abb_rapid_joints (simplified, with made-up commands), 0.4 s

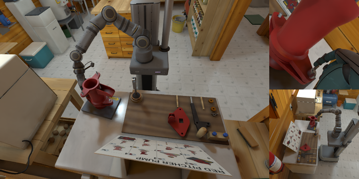R joints 92 46 48 91 8 39 -75, 415 -335 107, 5 2 -100, 98 19 5, 51, tips 13 -4 105, 15 83 105, 5 36 62. Torso joints 580. Base. Camera 879 89 722, -61 -15 -78, -13 99 -9
MoveAbsJ [91.7,46.1,48.2,91.2,7.7,39.1,-74.6], v10, fine, tool0;
g_MoveTo 50.9;
Set_thumb [12.7,-3.7,104.9];
Set_index [15.4,83.4,105.0];
Set_middle [5.3,36.3,62.2];
Set_torso [580.4];
Set_base [0.0,0.0,0.0];

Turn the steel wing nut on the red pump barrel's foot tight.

MoveAbsJ [93.2,42.1,49.2,96.9,9.2,34.5,-72.8], v60, fine, tool0;
g_MoveTo 55.9;
Set_index [-3.1,89.9,99.9];
Set_middle [5.3,36.2,62.0];
Set_base [0.0,-0.2,0.0];
